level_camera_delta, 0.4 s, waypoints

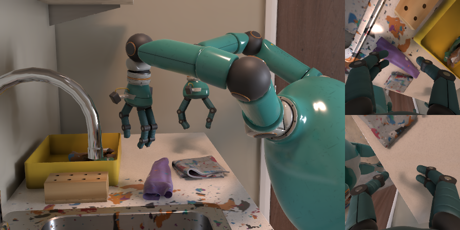R 81 298 1412, 3 99 -14, -94 7 33, 59, tips 0 -39 146, 12 38 146, -12 38 146. L -99 263 1089, -8 99 11, -64 -13 76, 59, tips 0 39 145, 12 -38 147, -12 -37 147. Base. Camera 412, 0 18 98, 100 1 0

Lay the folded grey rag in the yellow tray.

R495518447497551491501t500500500i500500500m500500500 L528507471495481495510t500505500i500495500m500494500 B500500500
